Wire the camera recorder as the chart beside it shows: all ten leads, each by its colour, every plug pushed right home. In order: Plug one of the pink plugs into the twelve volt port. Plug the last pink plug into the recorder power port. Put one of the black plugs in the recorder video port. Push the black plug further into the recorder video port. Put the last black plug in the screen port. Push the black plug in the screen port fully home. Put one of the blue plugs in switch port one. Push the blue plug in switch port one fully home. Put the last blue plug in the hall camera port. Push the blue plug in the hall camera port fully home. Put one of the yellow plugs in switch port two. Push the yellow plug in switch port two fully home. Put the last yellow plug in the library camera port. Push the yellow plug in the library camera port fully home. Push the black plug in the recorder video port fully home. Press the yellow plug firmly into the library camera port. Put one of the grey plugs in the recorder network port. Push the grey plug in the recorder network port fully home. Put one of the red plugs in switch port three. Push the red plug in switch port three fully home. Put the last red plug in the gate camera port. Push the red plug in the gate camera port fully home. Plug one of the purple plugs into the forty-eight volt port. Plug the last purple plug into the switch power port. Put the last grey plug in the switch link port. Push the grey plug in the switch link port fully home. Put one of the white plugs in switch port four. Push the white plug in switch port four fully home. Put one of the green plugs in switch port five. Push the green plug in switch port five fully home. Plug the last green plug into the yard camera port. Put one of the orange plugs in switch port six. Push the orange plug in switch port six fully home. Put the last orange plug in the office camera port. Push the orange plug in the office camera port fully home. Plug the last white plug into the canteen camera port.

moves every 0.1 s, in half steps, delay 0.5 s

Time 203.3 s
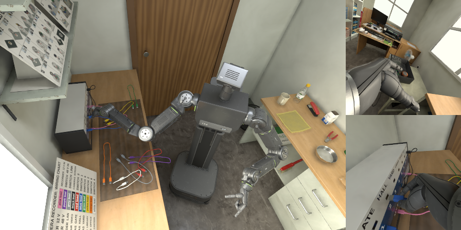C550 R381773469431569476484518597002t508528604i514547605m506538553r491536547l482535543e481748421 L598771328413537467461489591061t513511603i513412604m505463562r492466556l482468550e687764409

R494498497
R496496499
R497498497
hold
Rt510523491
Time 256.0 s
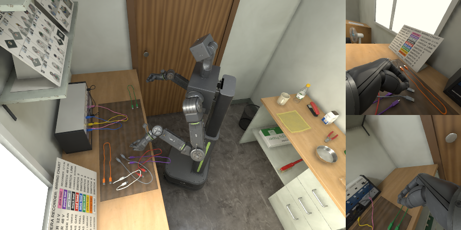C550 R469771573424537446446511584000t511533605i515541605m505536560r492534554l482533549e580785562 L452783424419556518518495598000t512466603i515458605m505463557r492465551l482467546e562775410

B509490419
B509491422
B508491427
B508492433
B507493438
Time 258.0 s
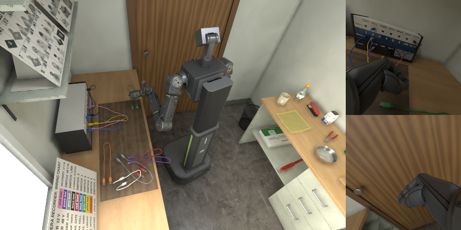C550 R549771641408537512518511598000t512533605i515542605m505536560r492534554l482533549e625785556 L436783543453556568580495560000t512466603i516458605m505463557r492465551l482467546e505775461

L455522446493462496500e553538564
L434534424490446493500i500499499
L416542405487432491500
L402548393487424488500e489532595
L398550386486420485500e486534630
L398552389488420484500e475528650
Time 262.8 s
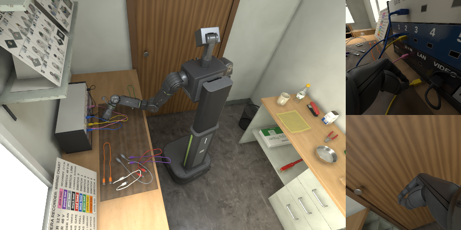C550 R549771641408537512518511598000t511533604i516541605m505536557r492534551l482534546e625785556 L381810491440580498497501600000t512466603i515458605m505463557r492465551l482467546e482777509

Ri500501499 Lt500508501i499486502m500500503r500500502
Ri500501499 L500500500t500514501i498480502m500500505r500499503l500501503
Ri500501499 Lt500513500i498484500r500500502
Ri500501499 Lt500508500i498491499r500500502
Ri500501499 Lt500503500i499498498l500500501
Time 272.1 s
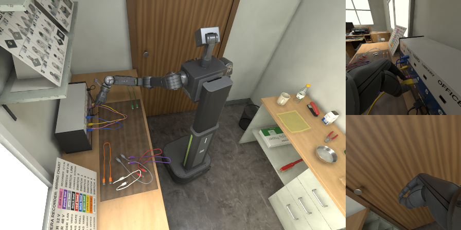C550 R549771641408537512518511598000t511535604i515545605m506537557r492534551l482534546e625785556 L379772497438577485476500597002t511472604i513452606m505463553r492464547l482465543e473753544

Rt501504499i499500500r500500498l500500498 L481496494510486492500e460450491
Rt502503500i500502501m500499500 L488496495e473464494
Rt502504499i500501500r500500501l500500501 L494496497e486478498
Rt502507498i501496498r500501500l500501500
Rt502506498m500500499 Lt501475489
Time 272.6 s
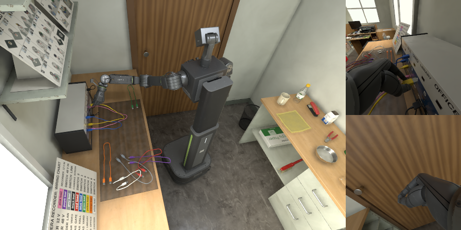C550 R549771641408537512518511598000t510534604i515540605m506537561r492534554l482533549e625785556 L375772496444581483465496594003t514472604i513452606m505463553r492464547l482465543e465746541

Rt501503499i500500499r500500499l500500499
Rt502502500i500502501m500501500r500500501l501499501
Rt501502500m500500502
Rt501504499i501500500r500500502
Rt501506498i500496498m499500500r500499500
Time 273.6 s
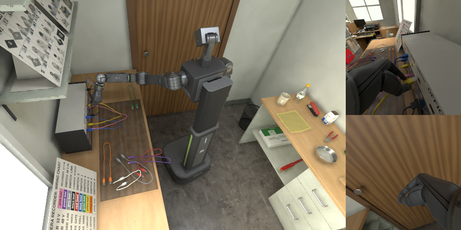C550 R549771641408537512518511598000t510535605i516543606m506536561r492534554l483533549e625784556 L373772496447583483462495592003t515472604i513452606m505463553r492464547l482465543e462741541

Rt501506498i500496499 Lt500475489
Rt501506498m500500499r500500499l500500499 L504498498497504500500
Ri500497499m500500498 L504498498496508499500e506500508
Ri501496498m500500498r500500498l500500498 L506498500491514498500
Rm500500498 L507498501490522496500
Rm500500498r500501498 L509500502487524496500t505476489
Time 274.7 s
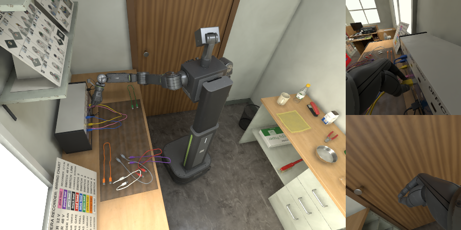C550 R549771641408537512518511598000t510535604i516542605m505536559r492534553l482533547e625784556 L374772496446583483468499595002t510472604i513452606m505463553r492464547l482465543e464742542

L501498499
hold
hold
hold
hold
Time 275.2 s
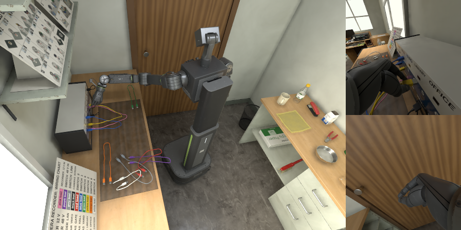C550 R549771641408537512518511598000t510536604i516543605m505536558r492535551l482533546e625784556 L374772496446583485479504598002t510472604i513452606m505463553r492464547l482465543e466744543

L504498498501494501500
L504496498503488503500
L504496498506482505500t507476490
L501496499507480504500
L500498497507484504500
Rt501504498 L497498497
hold
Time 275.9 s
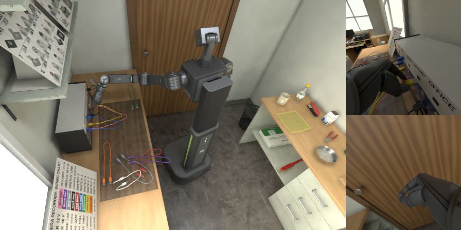C550 R549771641408537512518511598000t510536604i516543605m505536558r492535551l482533546e625784556 L374772496446583484477504597002t511472604i513452606m505463553r492464547l482465543e466744543

hold
Lt501475490
hold
Rt501503499
hold
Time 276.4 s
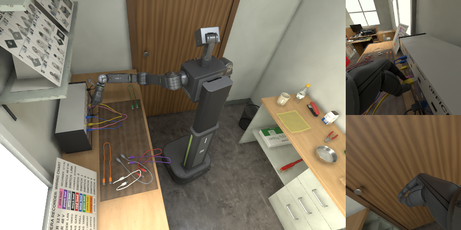C550 R549771641408537512518511598000t510536604i516543605m505536558r492535551l482533546e625784556 L373772496446582482467500594003t515472604i513452606m505463553r492464547l482465543e463742542

hold
hold
L506498500499506499500
L508496500497512497500
L510496501496518496500
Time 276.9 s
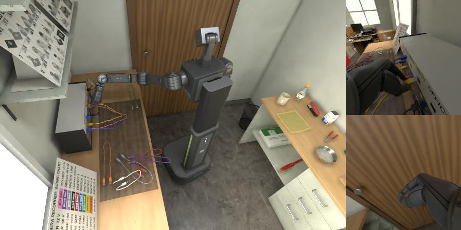C550 R549771641408537512518511598000t510536603i516543605m505536558r492535551l482533546e625784556 L373772496446582482467499594003t514473604i513452606m505463553r492464547l482465543e463742541

L509496502496518496500e515504516
L504498501497514497500
L500498500
hold
L500498497
hold
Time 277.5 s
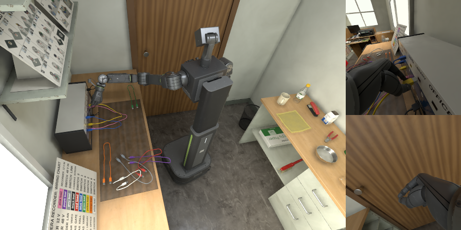C550 R549771641408537512518511598000t510536603i516543605m505536558r492535551l482533546e625784556 L374772496446583483472501596003t514473605i513452606m505463553r492464547l482465543e465743543

Ri501497499
hold
Ri500497499
hold
hold
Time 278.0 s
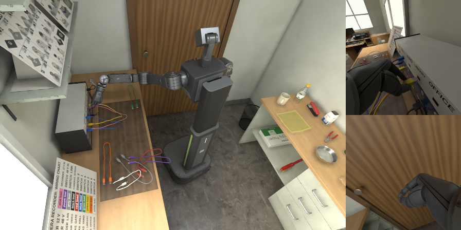C550 R549771641408537512518511598000t510536603i516543605m505536558r492535551l482533546e625785556 L374772496446583486478502597003t514473605i513452606m505463553r492464547l482465543e466743544

L500498497499504501500
L497498497497506500500
L496498496
L494498497t501475489
L494498497
L494498497
L494498497
L496498499
hold
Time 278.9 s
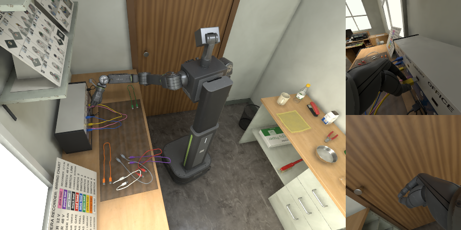C550 R549771641408537512518511598000t510536603i516543605m505536558r492535551l482533546e625785556 L373772496446583486480504598003t513472604i513452606m505463553r492464547l482465543e465744543

Rt502504499 L497498500
Lt507476490
hold
hold
hold
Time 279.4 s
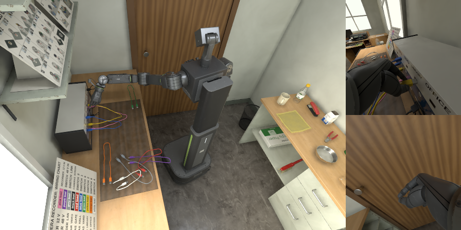C550 R550771641408537512518511598000t510536603i516543605m505536558r492535551l482533546e625785556 L372772495446583486480504598002t509472604i513452606m505463553r492464547l482465543e464743542

Rt501503499 L506500500
L510500501499498501500
L513500501502490504500
L511500499503482508500
L508498500506474511500
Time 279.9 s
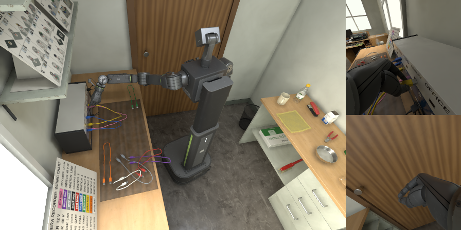C550 R550771641408537512518511598000t510536603i516543605m505536558r492535551l482533546e625785556 L372772496446583486480504598002t510472604i513452606m505463553r492464547l482465543e464743542

L506500497506472511500
L504500498506478508500
L503500497
L500498497
L497498497t506475490
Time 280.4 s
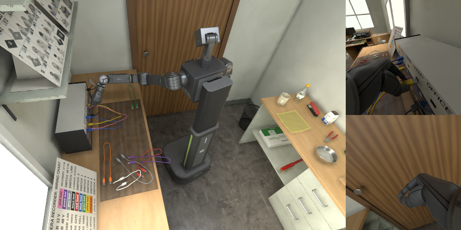C550 R549771641408537512518511598000t510536603i516543605m505536558r492535551l482533546e625785556 L373772496445582483474502597002t511472604i513452606m505463553r492464547l482465543e465744543

L494498497
L494498497
L494496497
L493496496
L490498496
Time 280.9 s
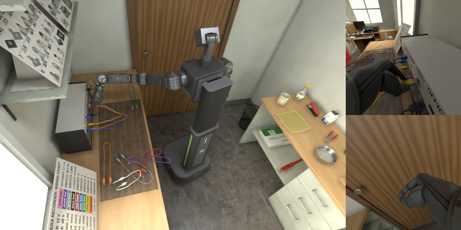C550 R549771641408537512518511598000t510536603i516543605m505536558r492535551l482533546e625785556 L373772495443580479463498593002t511472604i513452606m505463553r492464547l482465543e463743541

L490500496t507475489
hold
hold
hold
hold
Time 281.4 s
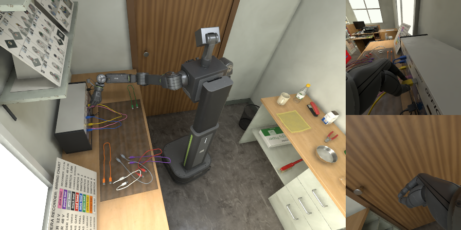C550 R550771641408537512518512598000t510536603i516543605m505536558r492535551l482533546e625785556 L372772495444580479463498593003t511472604i513452606m505463553r492464547l482465543e462742540

hold
L499500499
L501500501
L503500503
L504500501
L501498499
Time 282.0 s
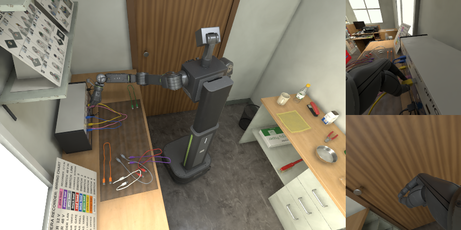C550 R550771641408537512518512598000t510536603i516543605m505536558r492535551l482533546e625785556 L371772496444580479463498593003t512472604i513452606m505463553r492464547l482465543e462742540

L499498499
L494498497
L493498496
L491498498
L490498496
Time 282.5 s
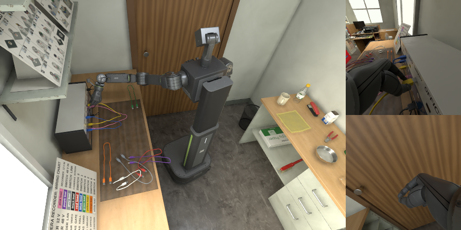C550 R549771641408537512518511598000t510536603i516543605m505536558r492535551l482533546e625785556 L372772496443580479463498593003t514473604i513452606m505463553r492464547l482465543e462742541

hold
hold
hold
hold
hold
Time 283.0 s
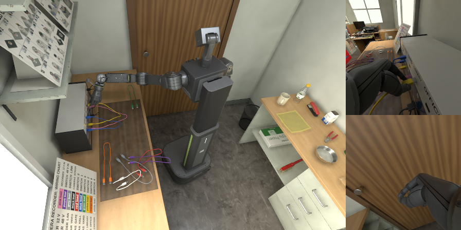C550 R550771641408537512518512598000t510536603i516543605m505536558r492535551l482533546e625785556 L371772496443580479463498593003t513472604i513452606m505463553r492464547l482465543e462742540

L500502494500512500500
L504502490500522500500e519510517
L502502489500522500500e519508517
hold
L498500493
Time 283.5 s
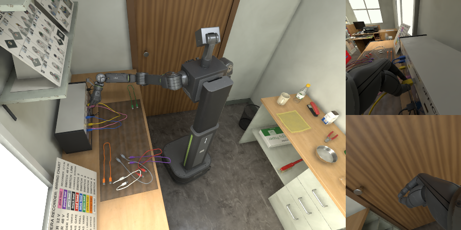C550 R550771641408537512518512598000t510536603i516543605m505536558r492535551l482533546e625785556 L371771496444580479463498593003t513472604i513452606m505463553r492464547l482465543e461741539

L494498495
hold
hold
hold
hold
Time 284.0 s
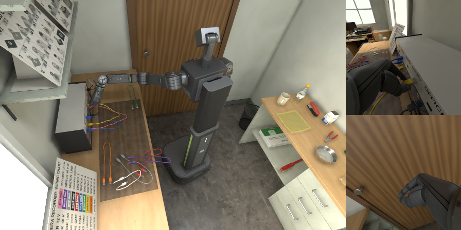C550 R550771641408537512518511598000t510536603i516543605m505536558r492535551l482533546e625785556 L371772495442580485473498596003t513473604i513452606m505463553r492464547l482465543e464743542

L493502496t506468484i507532481
L490502496t507467482i508533479
L487502496
L486502498i508534479
hold
hold
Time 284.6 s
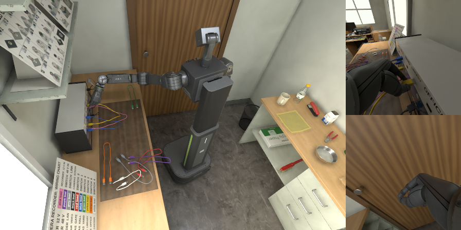C550 R550771641408537512518512598000t510536603i516543605m505536558r492535551l482533546e625785556 L371772495442580485473498596003t512472604i513452606m505463553r492464547l482465543e463742542

L490502499
hold
hold
L489502498
hold
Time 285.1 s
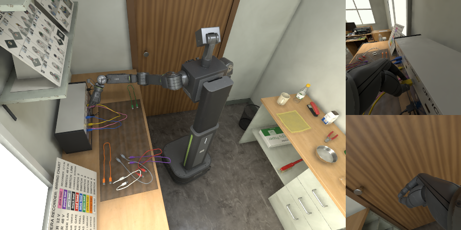C550 R550771641408537512518512598000t510536603i516543605m505536558r492535551l482533546e625785556 L370772495442580485473498596002t511471604i513452606m505463553r492464547l482465543e462742540

L484502499
L482504500
L482504500
Lt510470484
Lt507470484i508536478
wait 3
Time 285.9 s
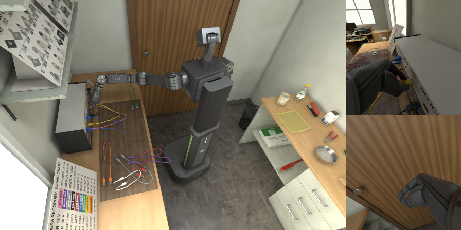C550 R550771641408537512518512598000t510536603i516543605m505536558r492535551l482533546e625785556 L369772495442580485473499596001t509470603i513450606m505463553r492464547l482465543e462742540

L497500500
L506498500t507479491i505528487
L507498501t503493498i502510497
Lt499500500i500499500
Lt499501500i499499500
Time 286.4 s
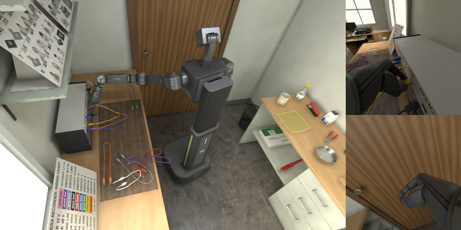C550 R550771641408537512518512598000t510536603i516543605m505536558r492535551l482533546e625785556 L369772495442580485472498596000t507469603i513449606m505463553r492464547l482465543e461742539

Lt499502500i499499500
Lt500502499i500499499
Lt501506500i500495499m500500501r500501501l500500501
Lt503507501i500494498m500501504r500501504l501502502
Lt504505501i500496499r500501503l500501503
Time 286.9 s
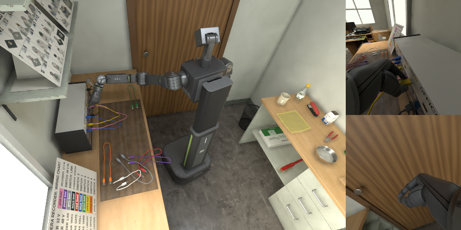C550 R549771641408537512518511598000t510536603i516543605m505536558r492535551l482533546e625785556 L369772495442580485473498596004t507471603i513447607m505463553r492464547l482465543e463742541

Lt504502501i500500499m500501506r500501505
L504498498t503501501i500501500m500500505r500501504l500501505
L513498501499500501500m500500502r500501504
L523500502m500500502r500500502
L531504504499500504500i500501500m500500502r500500501
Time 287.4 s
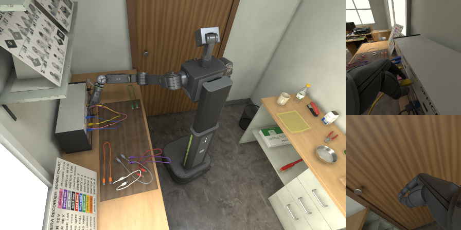C550 R549771641408537512518511598000t510536603i516543605m505536558r492535551l482533546e625785556 L369772495442580485473498596013t510477604i513441605m505464556r492465550l482467545e463742541

L533506505r500500501
L524504503m500499501
L516502501
hold
Lt500497500i500502500
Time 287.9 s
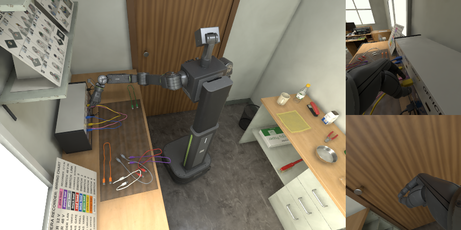C550 R549771641408537512518511598000t510536603i516543605m505536558r492535551l482533546e625785556 L371772496441580485473499596013t512479605i513442605m505464561r492466555l482468549e464743542

Lt500495500i500504500
Lt500495500i500504500
Lt500495500i500504500
Lt500495500i500504500
Lt500495500i500504500
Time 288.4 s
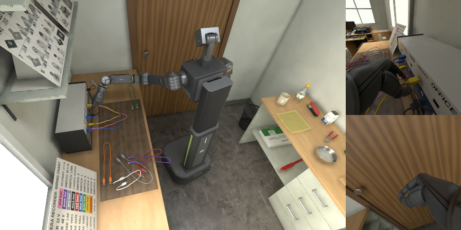C550 R549771641408537512518511598000t510536603i516543605m505536558r492535551l482533546e625785556 L375773496440579485473498596013t512478605i513443605m505463562r492466556l482468550e468745545

Lt500495500i500505500
Lt500495500i501505500
Lt500495500i501505500
Lt500495500i501505500
Lt500494499i501506499
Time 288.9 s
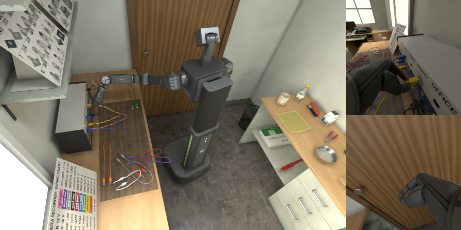C550 R549771641408537512518511598000t510536603i516543605m505536558r492535551l482533546e625785556 L375773496440579485473498596002t513470605i513449605m505463562r492466556l482468550e468745545

Lt500492499i501507499
Li500505499
Lt501490497i501509497r500500499
Lt502482494i503516494m500500497r500500497l500499498
Lt502478492i504521491l501500498
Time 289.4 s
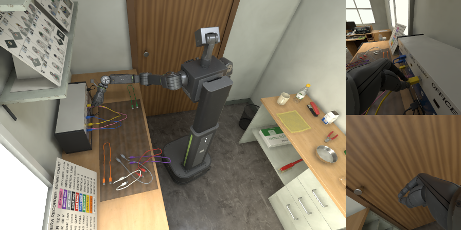C550 R549771641408537512518511598000t510536603i516543605m505536558r492535551l482533546e625785556 L375773496440579485473498596000t512467606i514454606m505463562r492466556l482468550e468745545

Ll501499498
L496500499m500500497r500500498l501499498
L490500499i503516493r500500498l500500498
L487500502m500500497r500500498l500500498
L485500502r500500498l500500498
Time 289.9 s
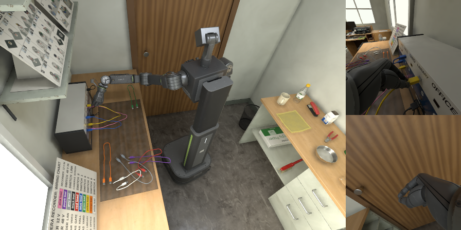C550 R549771641408537512518511598000t510536603i516543605m505536558r492535551l482533546e625785556 L375773496440579485473498596000t513466606i514454606m505463560r492466554l482467548e468745545

L480500501r500500498
L479500500m500500497r500500498l500499498
L477502498r500499498
L479504497
Lm500500498l500499499
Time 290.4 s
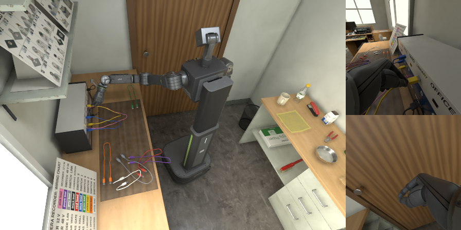C550 R550771641408537512518512598000t510536603i516543605m505536558r492535551l482533546e625785556 L374773497441579484473499596000t508461604i514458605m505462557r492466551l482467545e467745544

Li503516493m500500498r499499499
hold
hold
Lt507482493r500499499
hold
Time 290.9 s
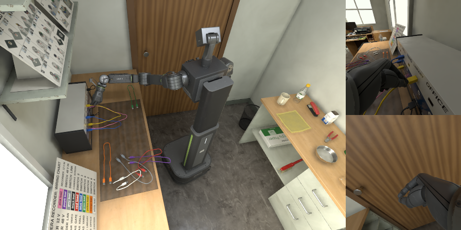C550 R550771641408537512518512598000t510536603i516543605m505536558r492535551l482533546e625785556 L373772497441579484473499596000t508461604i514458605m505462556r492465548l482465543e465744543

hold
L494502497t506488496i502511495m500501500r500500501l500500501
L504500498t505503500i500498499m500500502r500501505l501502502
L506500500t505514500i498487500m500501504r500503506l501502506
L507500501t505516500i498485500m500502507r500502506l501502506
L511492499t503514500i498484501m500502505
L518482500t501507500i499485501m500501503r500499503
L530464503i498486501r500500501l500500501
L541446508i499497500r500500501e526482540
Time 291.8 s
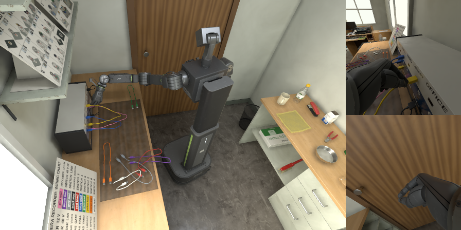C550 R550771641408537512518512598000t510536603i516543605m505536558r492535551l482533546e625785556 L373772497440579484473499596000t508462604i514457605m505462556r492465548l482465543e466744543

L553428513i500504500
L563416517
L560420514
L550436510
L533458505
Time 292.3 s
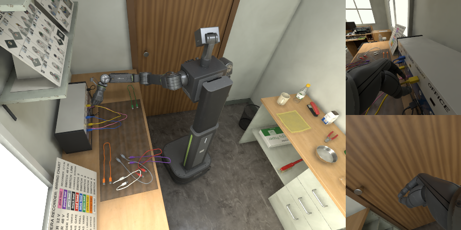C550 R549771641408537512518511598000t510536603i516543605m505536558r492535551l482533546e625785556 L375770498440579485473498596014t513478604i512439605m505464562r492466555l482467550e468744545

hold
hold
hold
hold
hold
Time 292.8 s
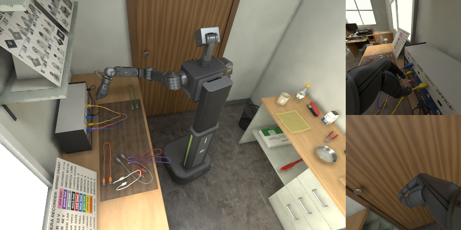C550 R549771641408537512518511598000t510536603i516543605m505536558r492535551l482533546e625785556 L385756500440579485474498596013t513478605i513442605m505464562r492466555l482467550e475740555

hold
L503508511t500496500i500503500
L506520527499502501500t500495500i500504500
L510540549497502503500e533534503
L511560566496504504500t500496500i500504500e539562489
L510580573496504504500t500496500i500504500e538586470
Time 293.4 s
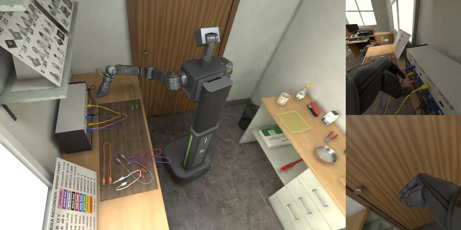C550 R549771641408537512518511598000t510536603i516543605m505536558r492535551l482533546e625785556 L387753501440579485473498596013t513478605i513442605m505464562r492466555l482467550e476739556

L508596569t500496500i501504500e533594454
L504610552t500495500i501504500e526578453
L499616537t500495500i501504500e518556462
L494616519t500495500i500504500e507528477
L488608505501502501500t500495500i500504500e498516482
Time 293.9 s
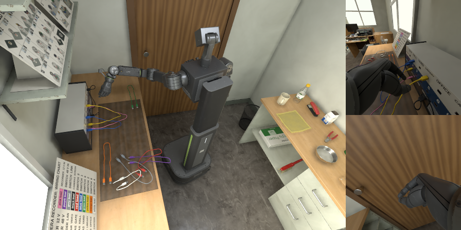C550 R549771641408537512518512598000t510536603i516543605m505536558r492535551l482533546e625785556 L388761510438577484475500597004t513472605i513447605m505464562r492466555l482467550e481747555

L479594487i500504500e485512475
L472580472i501505500e471512466
L468566458t500496499i501503499
L466554451t500491497i501509497m500500499r500500499l500500499
L469542448t500494498i500505498m500500497r500500498l500500498
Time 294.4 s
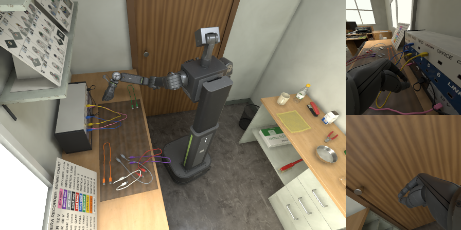C550 R549771641408537512518511598000t510536603i516543605m505536558r492535551l482533546e625785556 L387784518438577484475501597000t513465605i514453605m505464562r492466555l482467550e484758548

L473532449t500496498i500502499m500500498
L478524453t501492498i501504499
Rt501502499 L482520457t502485496i502509497m500500499r500499499l500499499
L487514464t502479493i503515493m500500497r500500498l501499498
Rt501503499 L492510474r500500498
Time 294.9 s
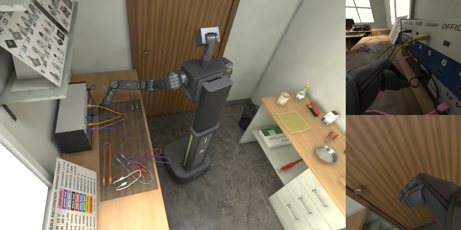C550 R549771641408537512518511598000t510536603i516543605m505536558r492535551l482533546e625784556 L381798511438576484476500597000t512465605i514457605m505464561r492466554l482467549e478760540

L496504483t503480493i503517493m500500497r500500498l500500498
L500502492i503517493m500500497r500500498l500500498
Lr500500498
L501498499m500500497r500500498l500499498
Lr500499498
